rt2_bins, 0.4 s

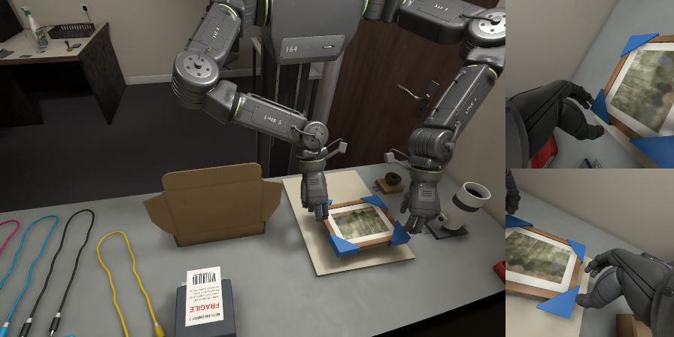R 502 -69 114, -5 23 -97, 96 -25 -11, 40, tips 12 13 105, 20 66 106, 5 66 105, -8 34 55, -18 33 50. L 578 132 114, -9 11 -99, -93 34 13, 40, tips 12 -13 105, 20 -66 106, 5 -65 106, -8 -34 55, -18 -33 50. Base. Camera 879 -330 650, -72 14 -68, 19 98 0

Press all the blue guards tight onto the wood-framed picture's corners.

0 102 124 121 153 137 59 130 128 128 128 128 128 128 128 128 128 128 128 128 128 128 128 151 127 121 152 134 60 130 128 128 128 128 128 128 128 128 128 128 128 128 128 128 128 128 128 128
